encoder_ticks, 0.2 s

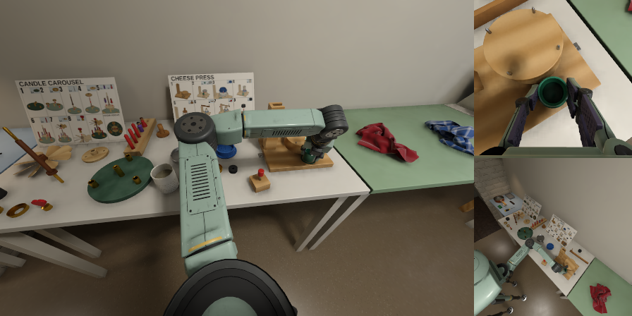R joints -15 102 86 107 104 77 -66, 698 -364 61, 43 -25 -87, -50 -87 0, 47. Torso joints 585. Base. Head -6 43. Camera 238 -8 499, 72 -7 -69, -10 -99 0
1874,3213,3022,3269,3230,2926,1300,47,585,0,0,2048,1982,2542

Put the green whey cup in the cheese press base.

1875,3210,3027,3270,3235,2923,1298,38,585,0,0,2048,1982,2542
